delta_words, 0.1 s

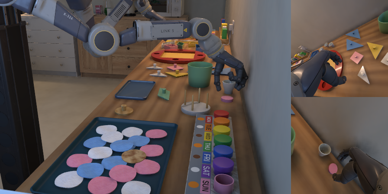R 285 332 999, 3 100 1, 99 -3 12, 51, tips 15 14 124, 24 80 125, 6 80 126, -10 40 66, -22 39 59. L 60 242 1480, 0 100 0, -99 0 -13, 49, tips 15 -15 124, 24 -79 125, 6 -79 125, -10 -40 66, -21 -39 60. Base. Camera 384, 0 35 94, 100 1 0

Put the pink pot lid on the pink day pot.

R down 17 open 1t500501500i500501500m500500500r500500500l500500500 L right 0 close 1t500500500i500500500m500500500r500500499l499500499 B500500500
